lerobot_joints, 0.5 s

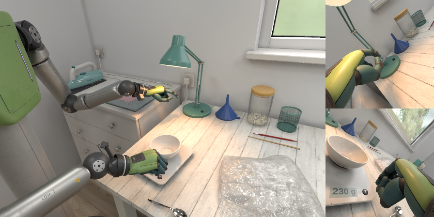R joints -1 27 -30 110 -12 -35 38, 514 -129 814, 47 12 -87, 84 22 49, 0, tips 22 44 81, 17 51 122, 6 44 75, -10 40 67, -22 38 60. L joints 7 15 -15 107 -24 -56 44, 592 250 872, 46 14 -88, -84 -27 -48, 0, tips 33 -78 95, 29 -110 121, 5 -41 64, -10 -38 58, -22 -38 55. Camera 502 -595 1306, 7 88 -48, 99 -12 -7
{"right_j1.pos": -0.6, "right_j2.pos": 27.2, "right_j3.pos": -30.3, "right_j4.pos": 110.1, "right_j5.pos": -11.6, "right_j6.pos": -35.0, "right_j7.pos": 38.2, "right_grip.pos": 0, "right_thumb_x.pos": 21.6, "right_thumb_y.pos": 43.9, "right_thumb_z.pos": 80.8, "right_index_x.pos": 17.0, "right_index_y.pos": 51.1, "right_index_z.pos": 122.2, "right_middle_x.pos": 6.1, "right_middle_y.pos": 43.8, "right_middle_z.pos": 74.7, "right_ring_x.pos": -9.7, "right_ring_y.pos": 39.9, "right_ring_z.pos": 66.6, "right_little_x.pos": -22.2, "right_little_y.pos": 38.4, "right_little_z.pos": 59.8, "left_j1.pos": 6.8, "left_j2.pos": 14.7, "left_j3.pos": -15.0, "left_j4.pos": 106.7, "left_j5.pos": -24.1, "left_j6.pos": -56.4, "left_j7.pos": 43.5, "left_grip.pos": 0, "left_thumb_x.pos": 32.8, "left_thumb_y.pos": -78.0, "left_thumb_z.pos": 94.7, "left_index_x.pos": 29.3, "left_index_y.pos": -109.9, "left_index_z.pos": 121.1, "left_middle_x.pos": 5.5, "left_middle_y.pos": -40.5, "left_middle_z.pos": 63.6, "left_ring_x.pos": -10.0, "left_ring_y.pos": -37.8, "left_ring_z.pos": 58.4, "left_little_x.pos": -22.2, "left_little_y.pos": -37.7, "left_little_z.pos": 54.8}

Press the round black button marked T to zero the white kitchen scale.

{"right_j1.pos": -2.9, "right_j2.pos": 24.4, "right_j3.pos": -29.8, "right_j4.pos": 107.1, "right_j5.pos": -15.4, "right_j6.pos": -31.5, "right_j7.pos": 38.7, "right_grip.pos": 0, "right_thumb_x.pos": 21.5, "right_thumb_y.pos": 44.0, "right_thumb_z.pos": 80.9, "right_index_x.pos": 14.5, "right_index_y.pos": 51.3, "right_index_z.pos": 122.1, "right_middle_x.pos": 6.1, "right_middle_y.pos": 43.4, "right_middle_z.pos": 74.9, "right_ring_x.pos": -9.7, "right_ring_y.pos": 39.9, "right_ring_z.pos": 66.5, "right_little_x.pos": -22.0, "right_little_y.pos": 38.3, "right_little_z.pos": 60.4, "left_j1.pos": 6.8, "left_j2.pos": 14.7, "left_j3.pos": -15.0, "left_j4.pos": 106.7, "left_j5.pos": -24.1, "left_j6.pos": -56.4, "left_j7.pos": 43.5, "left_grip.pos": 0, "left_thumb_x.pos": 32.9, "left_thumb_y.pos": -78.0, "left_thumb_z.pos": 95.0, "left_index_x.pos": 29.2, "left_index_y.pos": -109.9, "left_index_z.pos": 121.0, "left_middle_x.pos": 5.4, "left_middle_y.pos": -40.6, "left_middle_z.pos": 63.6, "left_ring_x.pos": -10.0, "left_ring_y.pos": -37.8, "left_ring_z.pos": 58.3, "left_little_x.pos": -21.9, "left_little_y.pos": -37.6, "left_little_z.pos": 55.0}
